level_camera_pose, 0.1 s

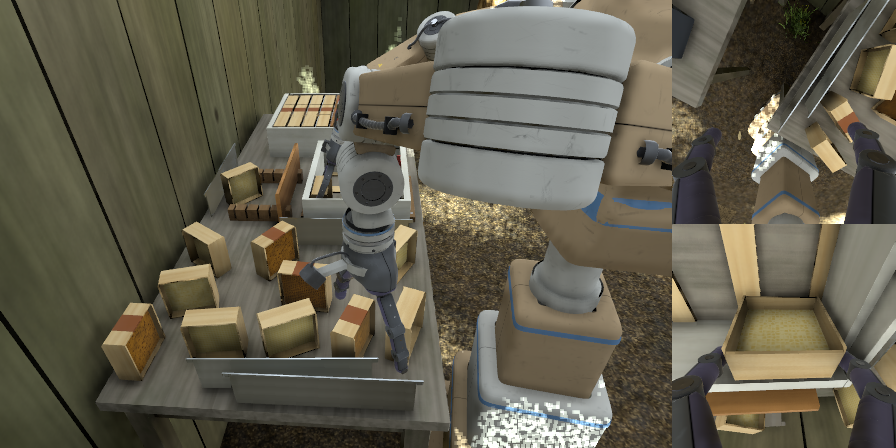R -64 621 1047, -39 92 -3, -9 -7 -99, 109, tips 0 -64 147, 0 62 147. L 25 457 399, 0 100 0, -50 0 86, 126, tips 0 75 146, 0 -74 147. Base. Camera 728, -2 58 81, 100 4 0
R484655512461592497491493401109t500500500i500500500 L506614350500600500450500586126t500500500i500500500 B500500500

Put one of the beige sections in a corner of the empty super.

R484654512460591490492486401109
